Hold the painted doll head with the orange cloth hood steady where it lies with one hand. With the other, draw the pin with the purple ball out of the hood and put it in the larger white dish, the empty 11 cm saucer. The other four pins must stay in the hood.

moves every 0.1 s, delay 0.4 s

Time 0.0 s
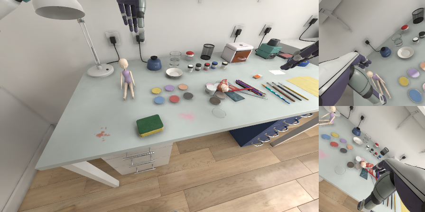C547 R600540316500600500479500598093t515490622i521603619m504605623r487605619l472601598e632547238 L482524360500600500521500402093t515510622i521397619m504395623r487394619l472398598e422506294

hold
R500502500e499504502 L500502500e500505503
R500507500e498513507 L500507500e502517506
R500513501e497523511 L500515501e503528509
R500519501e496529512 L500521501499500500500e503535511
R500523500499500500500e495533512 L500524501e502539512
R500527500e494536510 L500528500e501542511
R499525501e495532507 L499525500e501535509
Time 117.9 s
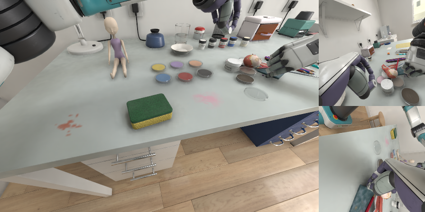C547 R595550335499585553406517471000t514540622i518550619m506534577r492530569l483531561e632541251 L556522350554584498444534425000t517460604i520448601m507466578r492470571l483469563e444505296

R508490488498492507500t501506498m500501505r499501504l500501505 L501499499
R507492490498493505500i500499500m500500505r500500503l500501504
R504496494499496503500t501506498
Rt501507497i501497499
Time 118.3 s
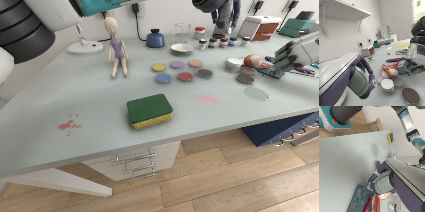C547 R596547333490586550407510464000t514540623i518551620m506534578r492530571l483531563e632539252 L555522350554584498444534425000t517460604i520448601m507466578r492470571l483469563e443506296

Rt500506498i500498500
Rr500500499l501500500
Rt501508497i501496499m500500501r500500497l501500499
R500499500i501497499
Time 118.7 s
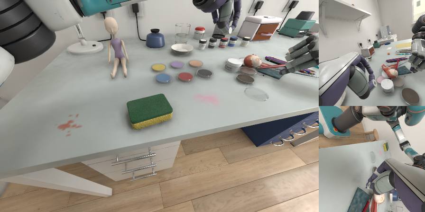C547 R598544329479586547411502455000t515540623i517552620m506535581r491530576l482532568e632540252 L556522350554584498443534425000t517460604i520448601m507466578r492470571l483469563e444505296

Rt500499500i499508502l501500499
R500499499t499480503i497527504m500500502r500500499
Rt499467503i497539502m500500504r500500501l500500502
Rt499461500i499538498m500501505r500501503
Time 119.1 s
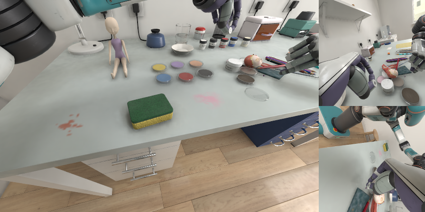C547 R598544329478586547411502455000t515540623i518551620m506535582r492531576l482532568e632540252 L556522350554584498443534425000t517460604i520448601m507466578r492470571l483469563e444505296

Rt501467497i500530495m500501503l500501504
Rt501478496
Rt501488497
Ri500502499
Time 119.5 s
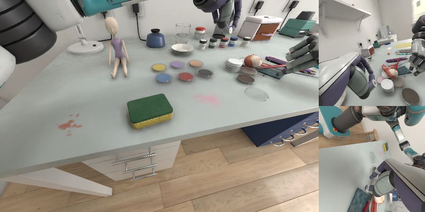C547 R598544328479586547410502455015t514525626i515574623m506535584r492531575l482532567e632540252 L556522350554584498443534425000t517460604i520448601m507466578r492470571l483469563e444506296

Rt500500499i500497501
Rt500505500i500494502
Rt500508500i500491503
Rt500510500i500491502
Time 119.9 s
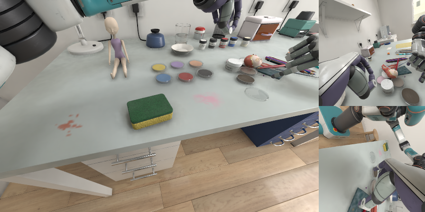C547 R598544328479586547411502455063t515492623i515603619m506536587r492532578l482532570e632540252 L556522350554584498443534425000t517460604i520448601m507466578r492470571l483469563e444506296

Rt500510498i500491500
Rt500511492i500491493
Rt500511488i500490488 L499499499
R500499500t500509487i501490485
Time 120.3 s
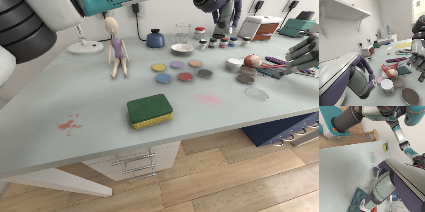C547 R598544328479586547411502455057t515495622i515598620m506536587r492532578l482532570e632540252 L556522350554584498443534425000t517460604i520448601m507466578r492470571l483469563e444506296

Rt501509490i501490489 L499500500
R499500501t501510493i501490494 L499500500
R499499500t501510496i501490498
Rt501510498i501490500
